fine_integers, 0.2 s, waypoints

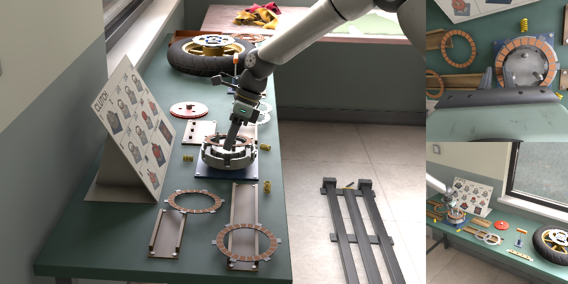R 612 -211 93, 32 18 -93, -1 -98 -19, 23. Base. Camera 582 1007 700, 5 -90 -44, -100 -6 2
61227,-21077,9283,-29115,631,-4770,2281,0,0,0

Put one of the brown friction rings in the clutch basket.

61210,-21069,8309,-29115,648,-4740,1438,0,0,0
